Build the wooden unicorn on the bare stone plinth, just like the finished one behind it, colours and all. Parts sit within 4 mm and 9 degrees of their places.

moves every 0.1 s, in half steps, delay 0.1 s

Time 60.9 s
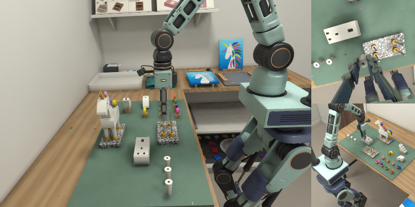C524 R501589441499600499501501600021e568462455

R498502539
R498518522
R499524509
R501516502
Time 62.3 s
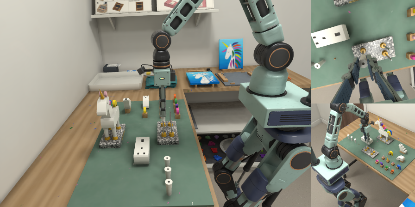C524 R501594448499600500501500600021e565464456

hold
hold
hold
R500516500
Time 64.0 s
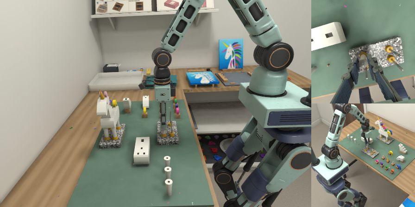C524 R501609448499600500502500600033e555470456

hold
hold
R500498500
R500488500
R499474498
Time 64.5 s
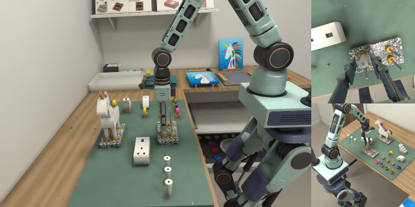C524 R501607448499600500501500600040e556469456

R500462494
R501456487
R502460476
R500466466
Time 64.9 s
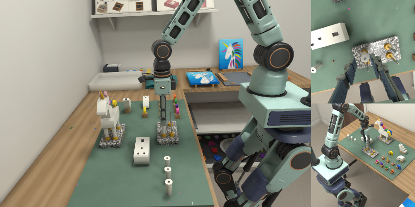C524 R501599445499600500501500600040e561466455

R500476455
R499482447
R503490439
R504498430
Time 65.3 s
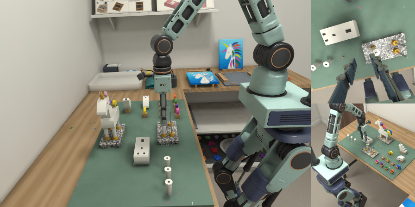C524 R501595432499600500501500600040e563465450

R502506420
R501512412
R504518407
R504524409
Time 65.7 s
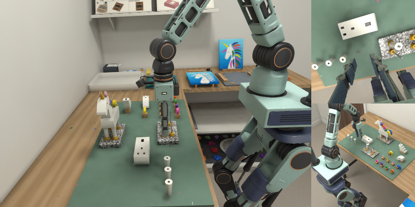C524 R502598413500600500501500600040e560468442

R502530420
R501534440
R500538466
R501546480
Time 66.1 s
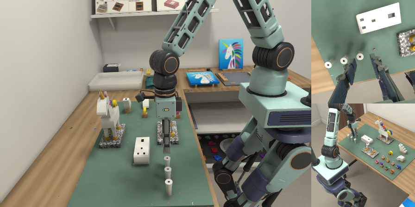C524 R502606402500600500501500600040e555473434

R500550494
R499550498
R501542502
R500530500
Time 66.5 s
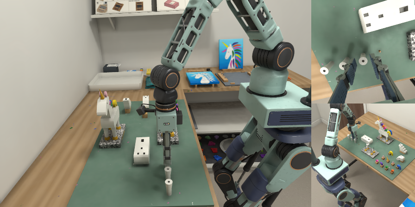C524 R502616401500600500501500600040e550478431

R500514500
hold
hold
hold
R500500500500500500476
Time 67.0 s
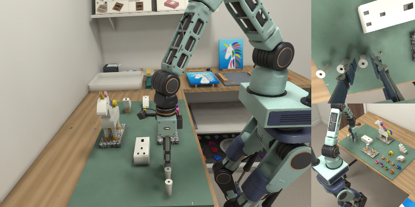C524 R502617401499600500501500600040e549479431

hold
hold
hold
hold
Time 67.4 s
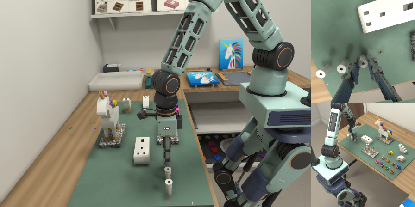C524 R502617401499600500501500600021e549479431

hold
R500498500
R500486500
R501472502
R502462510
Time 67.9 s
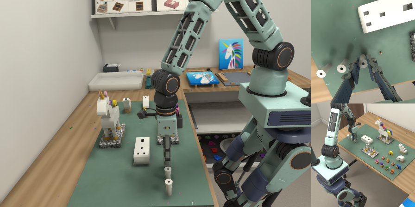C524 R502614401499600500501500600021e551477432

R503456520
R505452537
R507450553
R509448571
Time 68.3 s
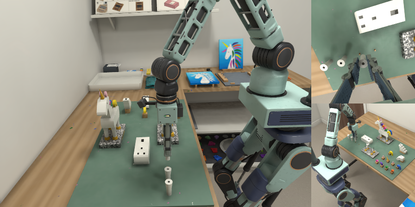C524 R503605407499600500501500600021e557470438

R513450581
R512452585
R514454589
R514460589
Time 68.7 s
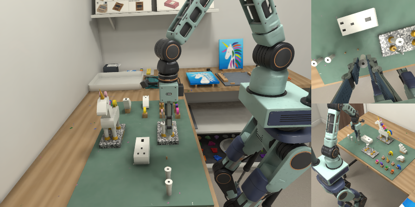C524 R506593427499600499501501600021e567463448

R512464585
R511474575
R509486565
R507502548
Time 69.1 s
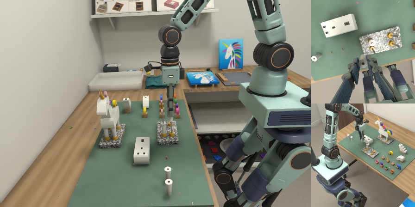C524 R509587442499600499501501600021e574459454

R506514534
R503520518
R500522506
R500514500
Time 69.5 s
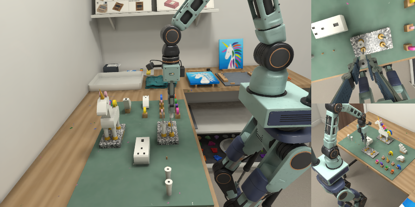C524 R510591448499600500501500600021e572460455

hold
hold
R500500500
R500504500
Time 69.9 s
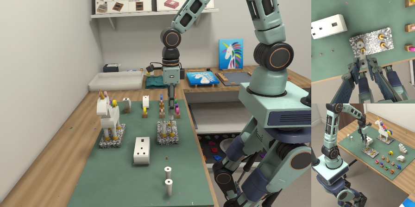C524 R510591448499600500501500600021e572460455

R500508500
R500510500
R500510500
R500510500
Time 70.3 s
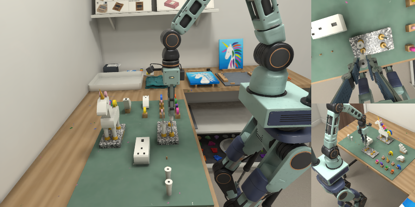C524 R510593448499600500501500600021e571461455

R500510500
hold
hold
hold
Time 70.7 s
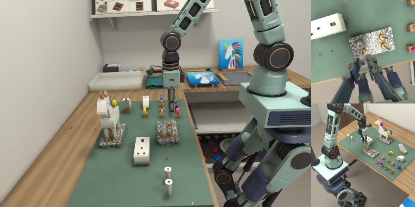C524 R509595448499600500501500600021e570461455

R500516500
R500534500
R500550500
R500558500
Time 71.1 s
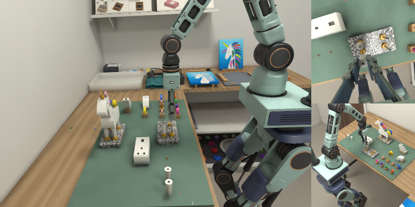C524 R509599448500600500501500600021e565464455

R500548500
R500530500
R500514500
hold
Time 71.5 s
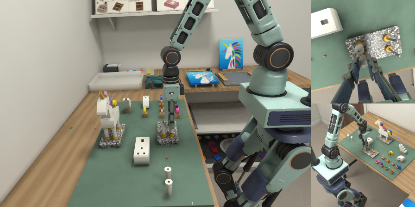C524 R509608448499600500501500600021e559467455

hold
hold
R502500499500500500518
hold
R500500500
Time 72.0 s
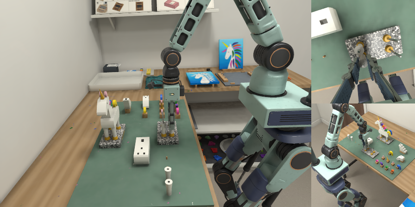C524 R510609448499600500501500600023e559467455

hold
hold
hold
R500492500
R500478500
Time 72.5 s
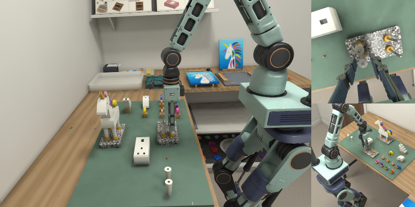C524 R509608448499600500501500600039e560467455

R499462496
R498452490
R497452482
R496456472
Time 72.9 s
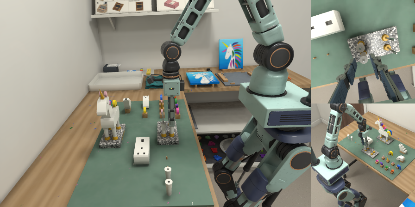C524 R509600447499600500501500600039e567463454

R496466461
R495478453
R492488445
R491494437
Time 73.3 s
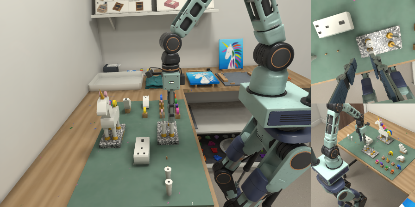C524 R508593436499600500502500600039e569462451

R493504424
R491510412
R486516400
R488518398
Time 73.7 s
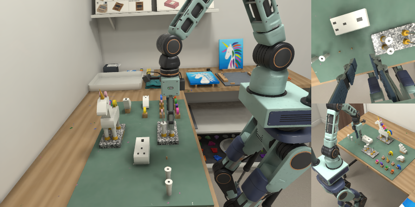C524 R506594420500600500501500600039e564465443

R488520400
R489522397
R488526406
R490530422
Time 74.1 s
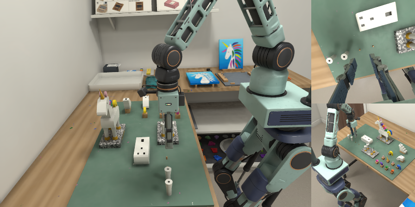C524 R504599398500600500501500600039e558472432

R494532445
R496536465
R498542484
R499550496
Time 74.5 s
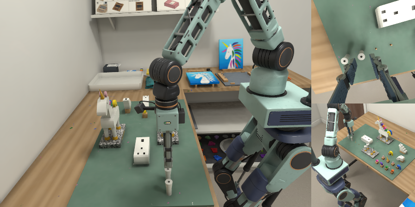C524 R502608387500600500501500600039e553478426

R500550500
R500538500
R500524500
hold
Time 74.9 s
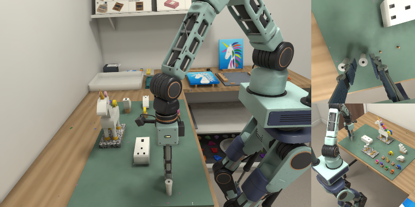C524 R502616387500600500502500600039e549482424

hold
hold
R500500500499500498477
hold
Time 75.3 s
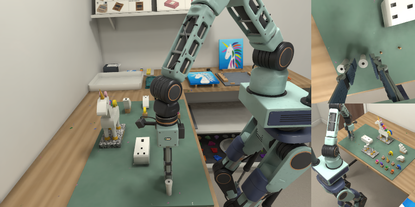C524 R502616387500600500501500600033e549482424

R500500500500500500500
hold
hold
hold
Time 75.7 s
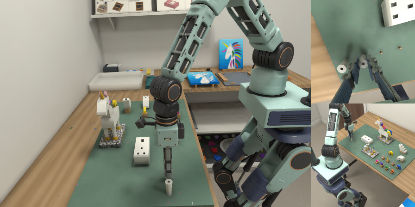C524 R502616387500600500501500600021e549482424

R500492500
R500480500
R500468504
R500462513
R499460526
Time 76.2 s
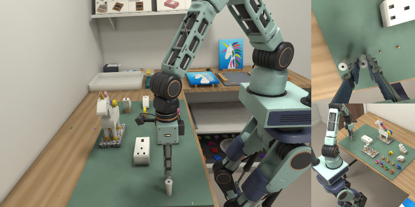C524 R502612388500600500501500600021e552479426

R498460541
R499462556e515470546
R499460573e520468552
R498462586
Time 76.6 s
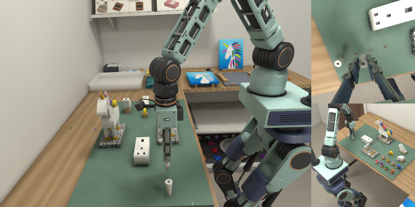C524 R502602400499600499501501600021e556472435

R498464592
R498468597
R499470601
R499472601
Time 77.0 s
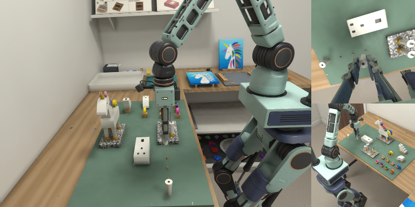C524 R502595421499600499501501600021e562466446

R498472599
R497472601
R498474599
R499476601
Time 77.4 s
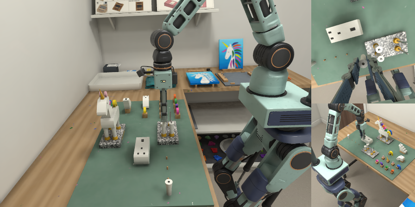C524 R501589440500600499501501600021e568462455

R498480603
R498488597
R499496584
R498506563
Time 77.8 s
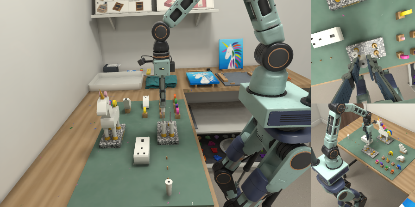C524 R501586463500600499501501600021e570461461

R498516541
R498522524
R500524511
R501520502
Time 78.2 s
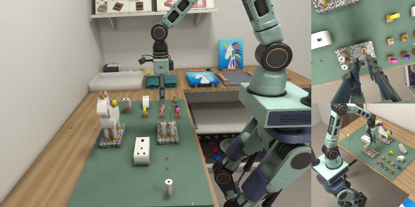C524 R501590469500600500501500600021e567463463

hold
hold
hold
R500502500
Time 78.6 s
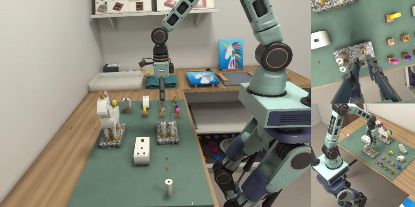C524 R501591469500600500501500600021e566463463

R500504500
R500508500
R500510500
R500510500
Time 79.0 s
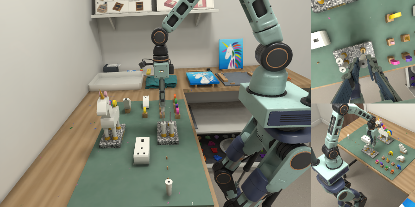C524 R501593469500600500501500600021e565464463

R500510500
R500508500
hold
hold
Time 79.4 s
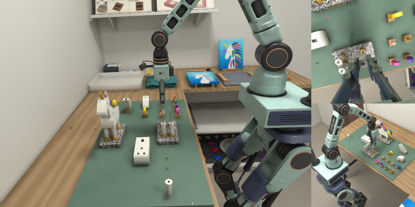C524 R501594469500600500501500600021e565464464

hold
R500516500
R500534500
R500552500
R500558500
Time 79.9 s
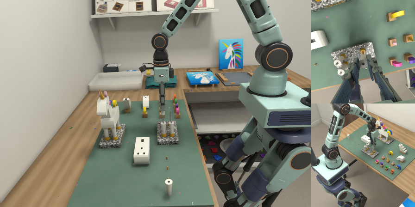C524 R501601469500600500501500600021e560467464

R500548500
R500532500
R500514500
hold
